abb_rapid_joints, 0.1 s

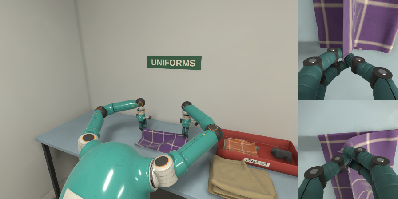R joints 129 64 -78 82 100 -94 -135, 609 -193 99, 7 0 -100, -100 -4 -7, 0, tips 0 -4 146, 12 0 146, -12 5 147. L joints 124 62 -70 92 -83 98 -118, 569 151 90, 7 0 -100, -100 -5 -7, 0, tips 0 2 145, 12 -6 147, -12 -3 148. Torso joints 304. Base. Camera -442 -457 735, 84 45 -32, 46 -89 -3
T_ROB_R: MoveAbsJ [128.7,63.9,-77.8,82.3,99.9,-94.4,-134.8], vmax, fine, tool0;
T_ROB_R: g_MoveTo 0.0;
T_ROB_R: Set_thumb [0.0,-3.7,146.0];
T_ROB_R: Set_index [11.5,0.5,146.2];
T_ROB_R: Set_middle [-11.5,5.2,147.1];
T_ROB_L: MoveAbsJ [124.0,62.0,-69.8,92.2,-82.7,97.5,-118.1], vmax, fine, tool0;
T_ROB_L: g_MoveTo 0.0;
T_ROB_L: Set_thumb [0.0,2.3,144.9];
T_ROB_L: Set_index [11.5,-6.1,147.5];
T_ROB_L: Set_middle [-11.5,-3.2,147.5];
Set_torso [304.0];
Set_base [0.0,0.0,0.0];

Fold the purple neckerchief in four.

T_ROB_R: MoveAbsJ [126.7,60.2,-78.2,75.2,98.4,-93.3,-139.3], vmax, fine, tool0;
T_ROB_R: g_MoveTo 0.2;
T_ROB_R: Set_thumb [0.0,13.7,136.7];
T_ROB_R: Set_index [11.5,-12.0,139.9];
T_ROB_R: Set_middle [-11.5,-8.6,140.5];
T_ROB_L: MoveAbsJ [122.5,59.3,-70.7,86.2,-84.5,96.3,-122.1], vmax, fine, tool0;
T_ROB_L: Set_thumb [0.0,-10.9,138.8];
T_ROB_L: Set_index [11.5,6.6,141.9];
T_ROB_L: Set_middle [-11.5,8.4,141.8];
Set_base [0.1,0.0,0.0];
